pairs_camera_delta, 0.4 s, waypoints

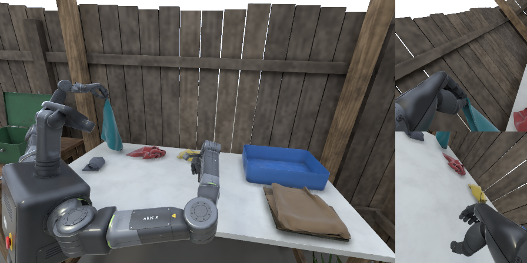R -3 224 910, -4 94 35, -35 -34 88, 58, tips 15 10 124, 21 83 125, 4 83 125, -13 83 122, -28 86 109. L -600 -226 1190, 48 57 67, -60 77 -23, 0, tips 12 -38 124, 21 -50 126, 3 -51 126, -12 -47 121, -27 -49 110. Base. Camera 641, 4 -94 -35

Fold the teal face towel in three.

R: position x=+0 y=+0 z=+0 rotation rx=+0.1 ry=+0.0 rz=+0.1 grip=+1 thumb thumb_x=+0 thumb_y=-1 thumb_z=+0 index index_x=+0 index_y=+0 index_z=+0 middle middle_x=+0 middle_y=+0 middle_z=+0 ring ring_x=+0 ring_y=-1 ring_z=+0 little little_x=+0 little_y=+0 little_z=+0 | L: position x=+0 y=+0 z=+0 rotation rx=-0.1 ry=+0.0 rz=+0.2 grip=+1 thumb thumb_x=+6 thumb_y=-28 thumb_z=-12 index index_x=-1 index_y=+18 index_z=-8 middle middle_x=+1 middle_y=+8 middle_z=-5 ring ring_x=+0 ring_y=+0 ring_z=+0 little little_x=+0 little_y=+0 little_z=+0 | base forward=+0 left=+0 turn_left=+0.0
